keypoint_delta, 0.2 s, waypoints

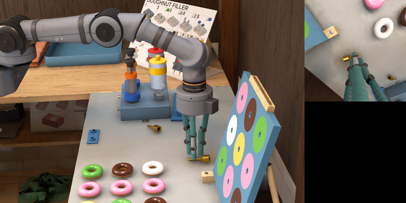R 89 734 1272, -1 100 0, -95 0 -30, 21. Camera 764, -2 41 91, 100 4 0

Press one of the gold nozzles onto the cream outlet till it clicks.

R500515500501500499500500500
